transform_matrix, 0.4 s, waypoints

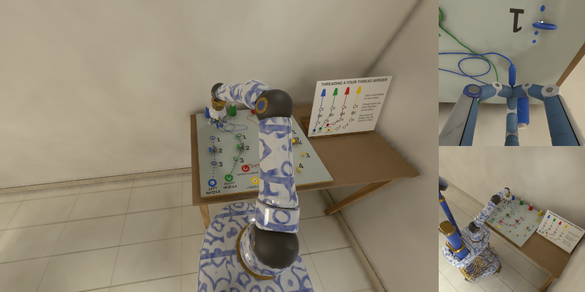R 691 82 830, 30 4 -95, 40 90 16, 0, tips 0 -7 133, 6 4 133, -6 4 134. Base. Head -6 51. Camera 15 143 1456, 62 -7 -78, -11 -99 0
matrix: -0.867 0.399 0.298 0.691 0.429 0.903 0.038 0.082 -0.254 0.161 -0.954 0.830; gripper: 0.000; thumb: 0.000 -0.007 0.133; index: 0.006 0.004 0.133; middle: -0.006 0.004 0.134
base: 0.000 0.000 0.000
head: -0.113 0.897

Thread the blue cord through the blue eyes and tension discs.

matrix: -0.844 0.434 0.315 0.678 0.465 0.885 0.026 0.106 -0.268 0.169 -0.949 0.823; thumb: 0.000 -0.004 0.131; index: 0.002 0.001 0.130; middle: -0.002 0.001 0.130
head: -0.111 0.897
